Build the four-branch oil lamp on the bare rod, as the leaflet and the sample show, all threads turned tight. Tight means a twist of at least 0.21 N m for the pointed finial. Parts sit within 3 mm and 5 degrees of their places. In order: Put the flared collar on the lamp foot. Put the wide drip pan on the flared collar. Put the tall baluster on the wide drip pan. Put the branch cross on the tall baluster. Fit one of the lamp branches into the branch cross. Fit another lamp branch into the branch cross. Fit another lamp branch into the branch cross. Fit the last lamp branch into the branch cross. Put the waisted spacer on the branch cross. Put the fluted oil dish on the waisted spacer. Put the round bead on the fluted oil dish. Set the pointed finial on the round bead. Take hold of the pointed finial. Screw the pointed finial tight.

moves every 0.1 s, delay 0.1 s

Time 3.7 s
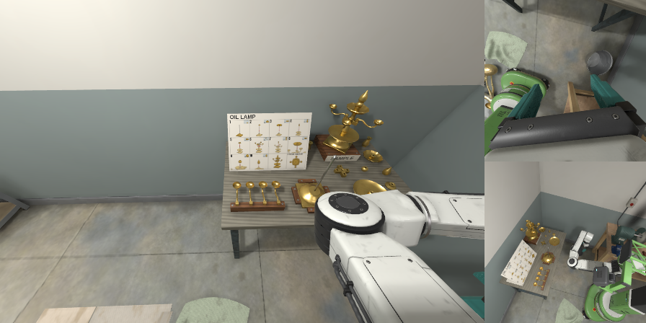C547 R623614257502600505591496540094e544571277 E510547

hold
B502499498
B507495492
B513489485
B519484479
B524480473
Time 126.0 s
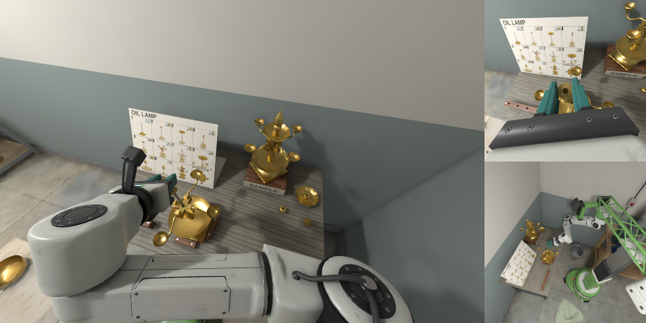C552 R450591306496564576600500505028e533571244 E575552

R500522500
R499531500
R500538499
R500541499
R500536500
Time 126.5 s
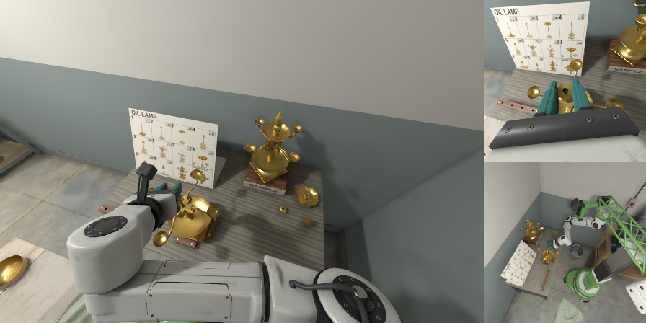C552 R450604306496564577600500505028e534576240 E575552

R500528499
R500519499
R500512500
R500505500
hold
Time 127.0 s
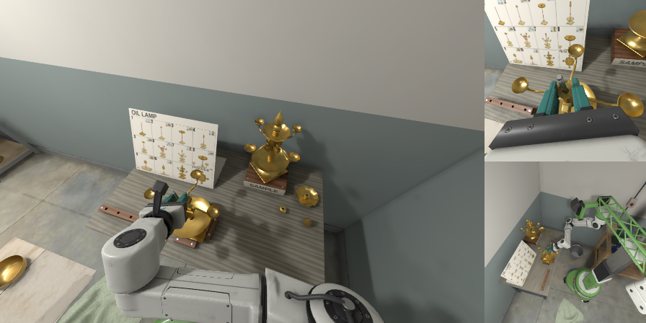C552 R450617306496564577600500505028e533582236 E575552

hold
hold
R500500499
R500501499
hold
hold
R499501500499500500520
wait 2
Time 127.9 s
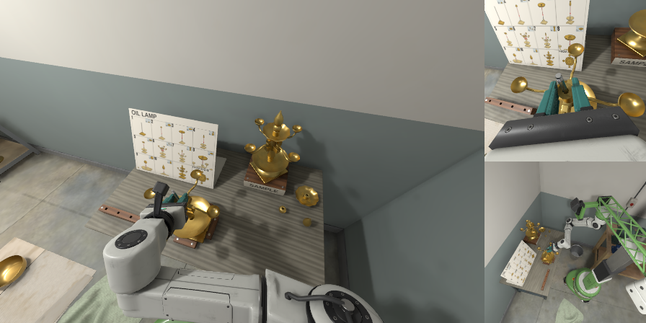C552 R450618306496564577600500505028e533582236 E575552

R500501499
hold
hold
R500496496
R500490489
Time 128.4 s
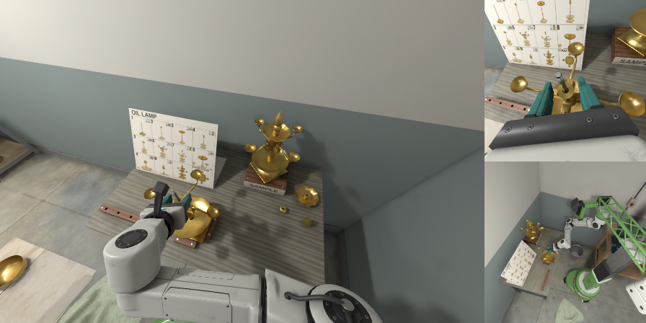C552 R450618306496564576600500505048e533582236 E575552

R507484480500501500500
R518479472500504500500
R533482471499507500503
R546490477498510500500
R555497484498512500500
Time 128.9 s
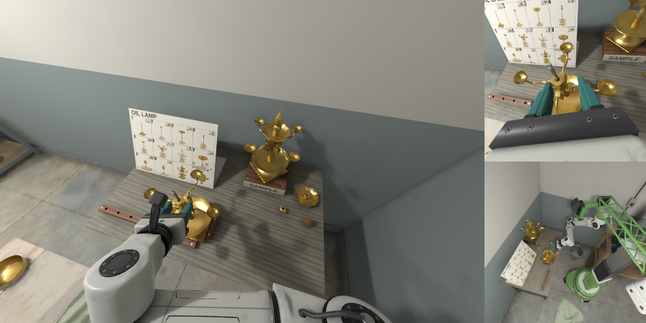C552 R455611297498564576600500502048e539581231 E575552

R559500489498512500500
R559502496498512500500
R558505504498512500500
R556508513498511500500
R553510520499510500500
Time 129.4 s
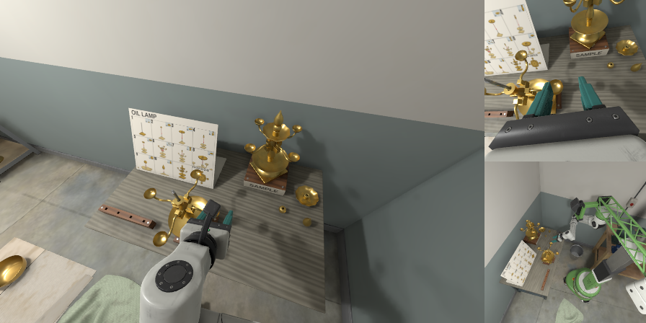C552 R487611291515567572598500479051e554578214 E575552

R551511525499510500500
R549512526499509500500
R549513526499509500500e505497493
R549515524499509500500e503499494
R550517522499509500500e502500496
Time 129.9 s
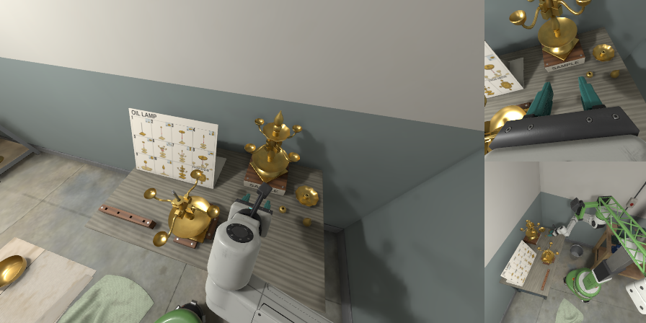C552 R513617303527569567593500463051e560574207 E575552

R550519520499510500500
R550522518499510501500
R549523516499509501500
R549525514499509501500
R547526514499509500500
